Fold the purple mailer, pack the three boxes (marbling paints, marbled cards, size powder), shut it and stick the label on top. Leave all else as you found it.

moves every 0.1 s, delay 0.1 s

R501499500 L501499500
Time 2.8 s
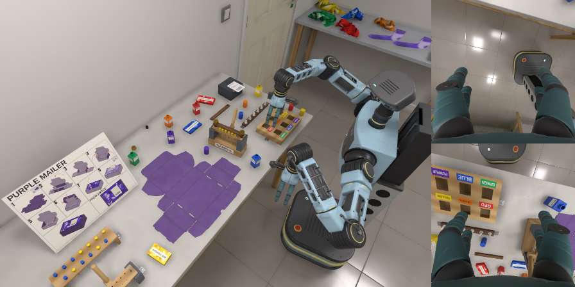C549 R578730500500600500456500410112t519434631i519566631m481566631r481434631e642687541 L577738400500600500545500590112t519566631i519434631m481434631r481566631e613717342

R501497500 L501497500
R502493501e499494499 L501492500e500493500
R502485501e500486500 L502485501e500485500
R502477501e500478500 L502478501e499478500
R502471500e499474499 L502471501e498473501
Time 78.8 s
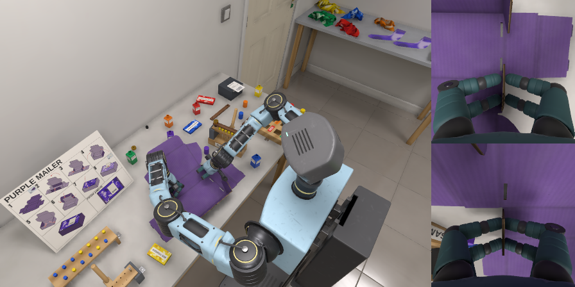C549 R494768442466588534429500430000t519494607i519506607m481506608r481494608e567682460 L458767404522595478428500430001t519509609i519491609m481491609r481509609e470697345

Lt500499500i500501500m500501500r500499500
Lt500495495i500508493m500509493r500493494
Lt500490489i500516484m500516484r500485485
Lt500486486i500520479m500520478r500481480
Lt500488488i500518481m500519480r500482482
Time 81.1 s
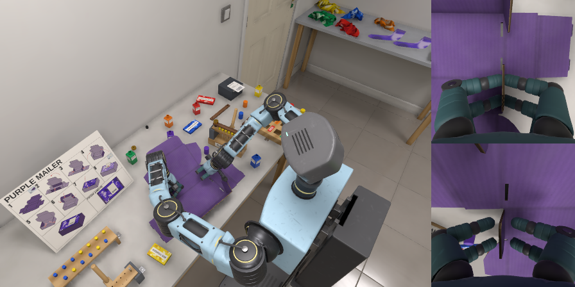C549 R494769443466587535428500430021t518481609i519519608m481519609r481482609e567682460 L458767404522595478428500430000t519506607i519494607m481493608r481506607e470697345

R503494497499500499500i500506501
R504491496
R505489496498500498500t500498500
R505489495498500498500 L502500498502500502500
R505488495498501498500r500499500 L503499496506500506500e486494482
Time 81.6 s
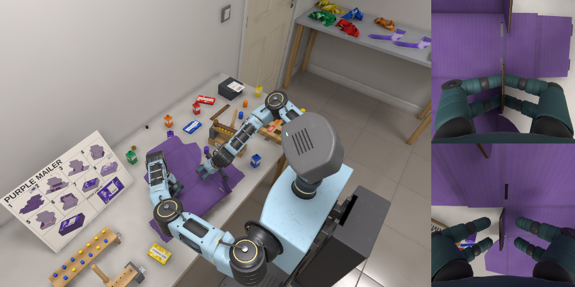C549 R495765441467588533428500430033t518475609i519524609m481525609r481476610e569680461 L458767404522595478428500430000t519506607i519494607m481493608r481506607e470697345

R505488495498501498500 L505499494510500510500e480494469
R504488495 L507500492514500513500e477492460
R504489495498500498500 L508501491516500515500t500489491i500517484m500518481r500483482e480495458
R505489495498500498500 L509501491517500516500e483495459
R506489494497500497500 L509502491517500516500
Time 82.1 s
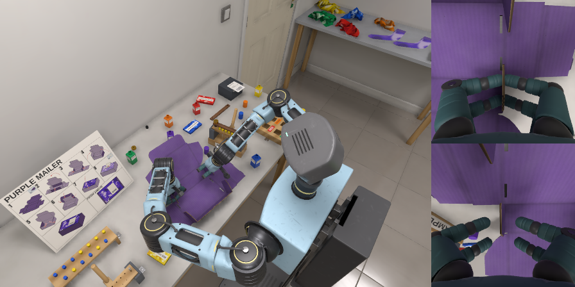C549 R497761439470590531428500431033t518475609i519525609m481525609r481475610e570677462 L459768401503600496428500430000t519506607i519494607m481493608r481506607e461694329

R507490492496500495500 L509503491517500516500
R509491489494500493500t500493506i500508506m500507506r500493506e499492499 L509504492517500516500
R511492485491500491500 L509504492517500516500
R513492482489500489500 L508505493517501516500
R514493481487500488500 L508505493516501516500
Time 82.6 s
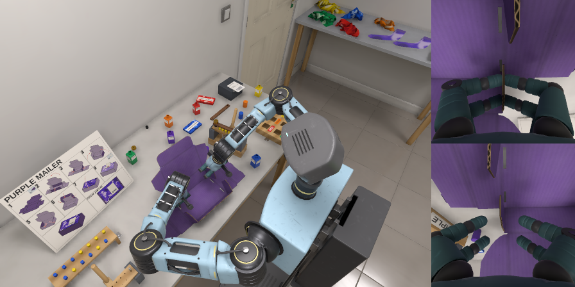C549 R501757434480596522428500431046t519469615i519531615m481531615r481469615e571674462 L462769399480596520428500430000t519506607i519494607m481493608r481506607e458694316

R515493481487500488500 L507505495513501512500
R515494481487500487500 L504502497508500507500
R513495484489500489500
R508497490
L501500500501500501500
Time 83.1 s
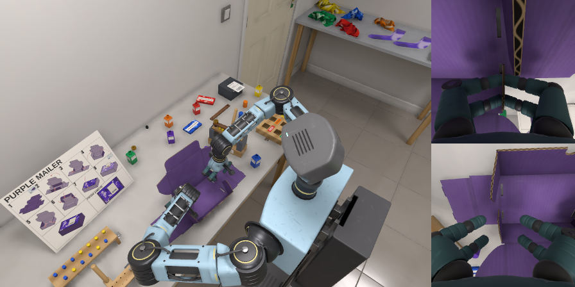C549 R507755427495600505428500431047t519468615i519532615m481532615r481468615e571675462 L463770398471590531428500431000t519506607i519494607m481493608r481506607e458695312

hold
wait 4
Lt500489492i500517485m500518480r500483481
R502499499 L501500501
hold
hold
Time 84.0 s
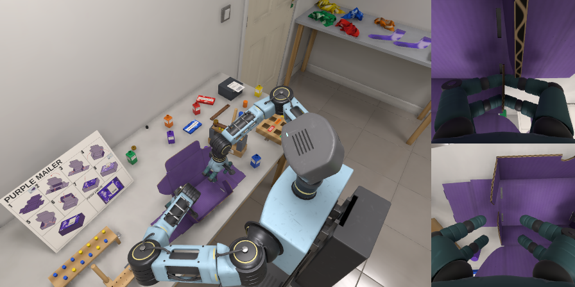C549 R507755426496600504428500431047t519468615i519532615m481532615r481468615e571675462 L463770398470590531428500431000t519506607i519494607m481493608r481506607e458696312

R501500500 L500500500
hold
hold
R504513501t500501499i500499499m500499499r500501499
R506526501t500505496i500495496m500495496r500505496
R507533502e498514500
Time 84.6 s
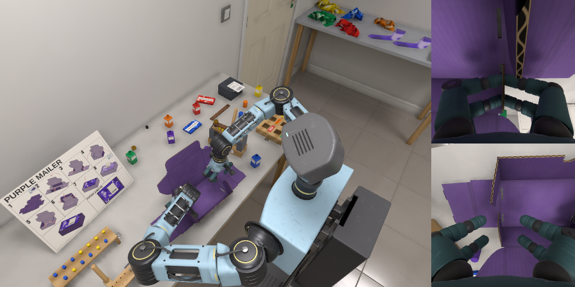C549 R508758427496600504428500431044t519470614i519530614m481530614r481470614e571677462 L463770398470590531428500431000t519506607i519494607m481493608r481506607e458696312

R506531501500499500500t500504496m500496496r500504496e497512499
R504526501i500497497
R502521500t500502499i500496499m500496499r500504499
R501518500t500500499i500499499m500499499r500501499
R501516499t500503498i500496498m500496498r500504498
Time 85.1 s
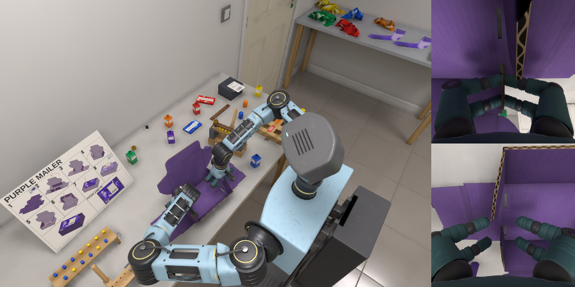C549 R509770427497600504429501430034t519475610i519525611m481525611r481475611e570681461 L463770398470590531428500431000t519506607i519494607m481493608r481506607e458696312

R500512499t500503499i500498499m500498499r500502499
R499507498t500505500i500497499m500497499r500503499
Rt500505500i500495499m500495499r500505499
Rt500505500i500495500m500495500r500505500
Rt500505500i500495500m500495500r500505500
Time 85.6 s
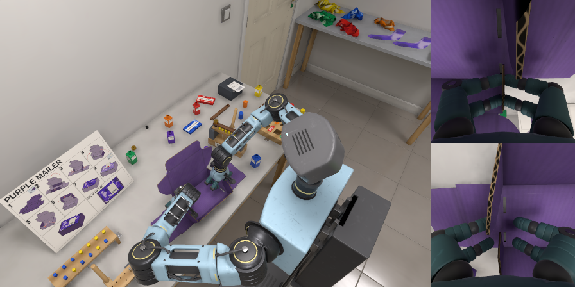C549 R509773427496600504429500430023t519481609i519520609m481520609r481480609e568683461 L463770398470590531428500431000t519506607i519494607m481493608r481506607e458696312

Rt500505500i500495500m500495500r500505500 Li500517486m500518479
Rt500505500i500495500m500495500r500505500
Rt500505500i500495500m500495500r500505500
Rt500505500i500495500m500495500r500505500
Rt500505500i500495500m500495500r500505500
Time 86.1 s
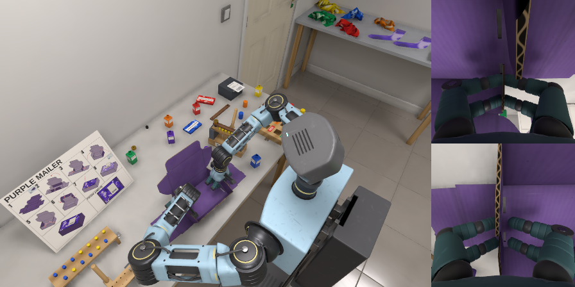C549 R509773427496600504429500430008t519488609i519513609m481513609r481487609e568683461 L463770398470590531428500431000t519506607i519494607m481494608r481506607e458696312

Rt500505500i500495500m500495500r500505500
Rt500505500i500495500m500495500r500505500
Rt500505500i500495500m500495500r500505500
Rt500501499i500498499m500499499r500502499 Lt500491494i500514489m500516484r500485485
Rt500504496i500494495m500495495r500506495 Lt500497498i500506496m500507494r500494495
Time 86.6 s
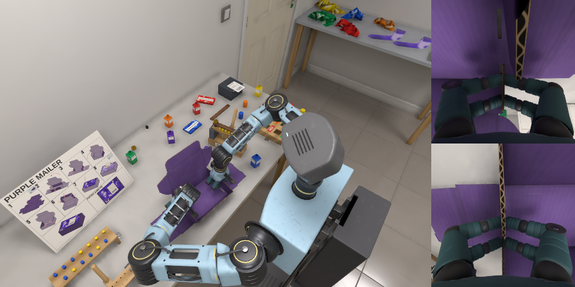C549 R509773427496600504429500430000t519493610i519509610m481508610r481492610e568683461 L463770398470590531428500431000t519506607i519494607m481493608r481506607e458696312

Rt500506493i500489490m500490491r500510491 Lt500501500i500499500m500499500r500501500
Rt500508493i500488489m500489490r500511490 Lt500503500i500497500m500497500r500503500
Ri500489491m500490492r500510492 Lt500504500i500495500m500495500r500504500
Rt500506495 Lt500511500i500489500m500490499r500511499
Lt500510501i500489501m500491500r500510500
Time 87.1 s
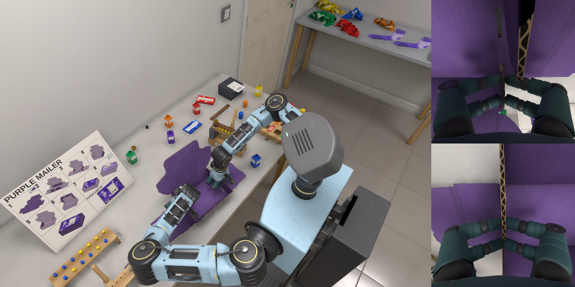C549 R509773427496600504429500430000t519494608i519507608m481507607r481493608e568683461 L463771398470590532428500431008t519512608i519488608m481488608r481512608e458696312

Lt500506501i500493501m500494501r500507501
L501499499t500504501i500495501m500495501r500505501
L501495499499500499500t500506501i500493501m500493501r500507501
L502491499497500497500t500506501
R499501499 L502487499496500496500
